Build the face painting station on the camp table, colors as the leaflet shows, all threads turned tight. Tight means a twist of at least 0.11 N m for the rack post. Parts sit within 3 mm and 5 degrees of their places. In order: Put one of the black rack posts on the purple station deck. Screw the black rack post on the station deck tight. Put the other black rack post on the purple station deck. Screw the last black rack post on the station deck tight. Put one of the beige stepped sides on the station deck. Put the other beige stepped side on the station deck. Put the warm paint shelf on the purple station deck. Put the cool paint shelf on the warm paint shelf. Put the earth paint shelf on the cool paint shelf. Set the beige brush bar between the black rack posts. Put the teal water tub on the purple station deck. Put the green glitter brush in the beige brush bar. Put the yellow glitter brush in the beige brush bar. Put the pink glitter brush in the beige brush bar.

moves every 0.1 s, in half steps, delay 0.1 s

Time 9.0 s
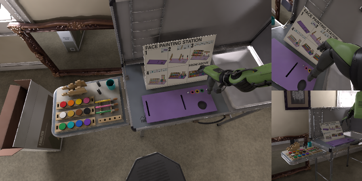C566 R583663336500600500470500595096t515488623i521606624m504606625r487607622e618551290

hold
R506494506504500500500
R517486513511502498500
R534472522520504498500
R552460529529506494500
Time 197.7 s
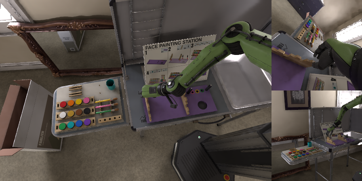C566 R515692331494595529400493501019t515529624i524564625m506564625r490540566e592602348

R499490510489536509500
R499490510489536509500
R501490509488536512500
R500490512488534512500
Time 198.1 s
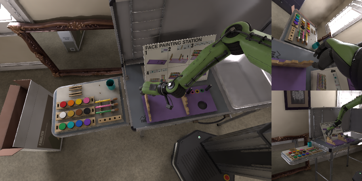C566 R515691333494597522405488527019t515529624i524564625m506564625r490540566e592602348

R500488512491534512500
R500488512491534512500
R499486510490534515500
R499486510490534515500
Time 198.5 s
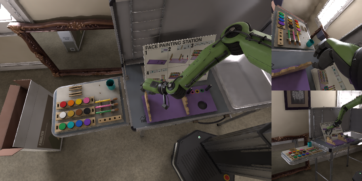C566 R514688335490598517416483551019t515529624i524564625m506564625r490540566e591602347

R500486512490534515500
R503486512491534517500
R502486511492528514500
R500490507494520510500
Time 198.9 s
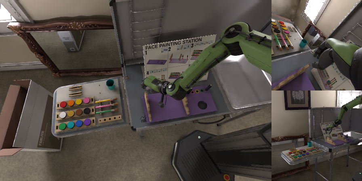C566 R514685338482597513433478571019t515529624i524564625m506564625r490540566e591602347

R500494504499512505500
hold
hold
R500500500500500500500
B500500506
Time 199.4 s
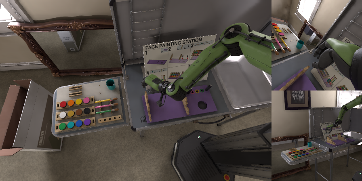C566 R514684338480597513439477576019t515529624i524564625m506564625r490540566e591603347

B500500521
R501498497 B500500540
R497498495 B500500553
B500500553
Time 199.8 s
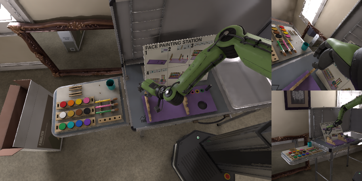C566 R508684328478597512434477571019t515529624i524564625m506564625r490540566e586602344

B500500543
B500500523
R505500504 B502500506
B506500495
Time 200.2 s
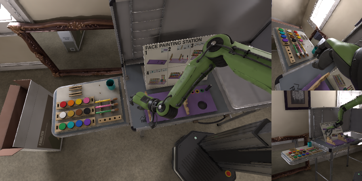C566 R499684313478597510427477564019t515529624i524564625m506564625r490540566e574603335

B513500492
B519500489
B526500487
B532499483
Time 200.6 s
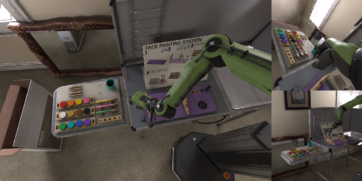C566 R497684313478597510428477566019t515529624i524564625m506564625r490540566e572603334

B538499481
B543499479
R498500501 B548499477
B553499473
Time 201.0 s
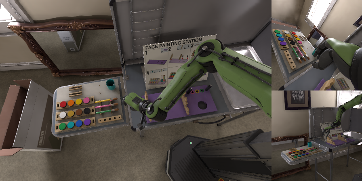C566 R488684312478597511432477569019t515529624i524564625m506564625r490540566e565603329

B557498471
R500500500 B562498469
B566498468
B569498467
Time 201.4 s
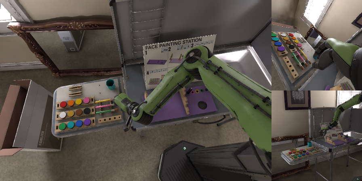C566 R475684311479597513438477575019t515529624i524564625m506564625r490540566e554602322

B571498465
B574497463
B575497462
B577497462
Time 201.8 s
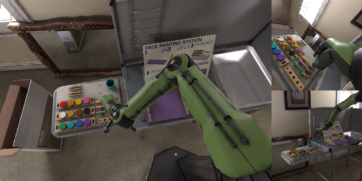C566 R459684312481597515446477581019t515529624i524564625m506564625r490540566e538602314

B578497463
B578497462
B578497462
B577497462
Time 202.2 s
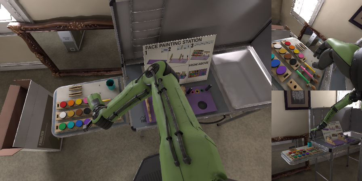C566 R441684314483597517456477587019t515529624i524564625m506564625r490540566e521602307

B575497463
B573497464
B572498466
B569498467
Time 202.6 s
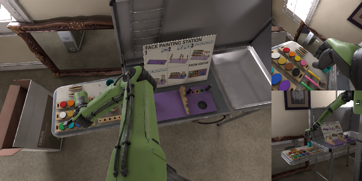C566 R425684318485597519465477591019t515529624i524564625m506564625r490540566e503602303

B565498468
B561498468
R503500501 B557498472
B552498475
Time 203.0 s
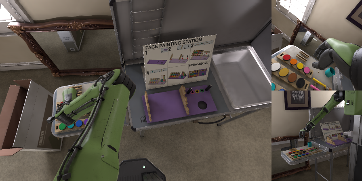C566 R411684322487597521474477594019t515529624i524564625m506564625r490540566e487602300

B547499477
B542499480
B537499482
R500498500 B532499484
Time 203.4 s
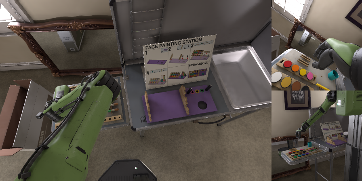C566 R402684326488597521480477595019t515529624i524564625m506564625r490540566e475602299

B525499488
B519499492
B512500495
R503498498 B506500497
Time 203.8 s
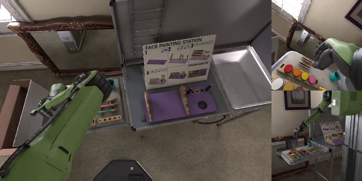C566 R396684329489597522483477596019t515529624i524564625m506564625r490540566e469602299

hold
hold
hold
hold
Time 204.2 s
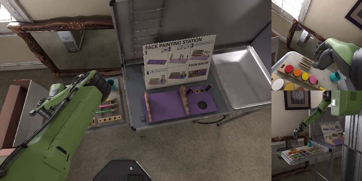C566 R396684329489597522483477596019t515529624i524564625m506564625r490540566e467602299

hold
hold
R500512512499502498500t500498500i500502500m500502500
R500526523498502497500t500490500i500511500m500511500
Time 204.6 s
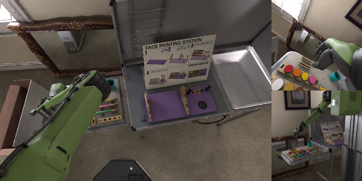C566 R396684329489597522483477596020t515529624i524564625m506564625r490540566e468602299

R501550537495504496500t500482500i500519500m500519500
R501570541493504492500t500481500i500519500m500519500
R501584530490504492500
R497590514488500491500
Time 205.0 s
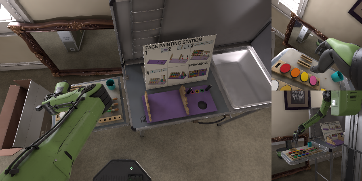C566 R397696336494598518485481597057t515511625i524583625m506583625r490540566e467613294

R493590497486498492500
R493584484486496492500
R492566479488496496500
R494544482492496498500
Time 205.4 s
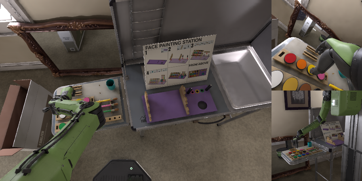C566 R396715334499600508483492598063t515508624i524586625m506586625r490540566e460628283

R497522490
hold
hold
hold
